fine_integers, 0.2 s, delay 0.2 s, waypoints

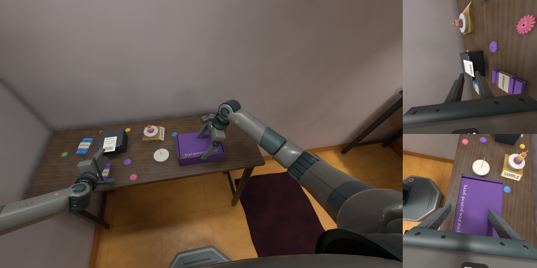R 619 -101 88, 3 43 -90, 100 0 3, 113. L 636 354 108, 91 2 -42, -42 0 -91, 35. Base. Camera 128 -12 805, 62 -11 -78, -18 -98 0
61924,-10120,8797,-19815,-19992,-4795,11289,63586,35397,10839,-15287,15081,-9550,3504,0,0,0

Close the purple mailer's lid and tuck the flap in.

61924,-10120,10797,-19783,-19892,-4344,11235,65555,35046,9839,-15354,15031,-9569,3511,2,-6,0
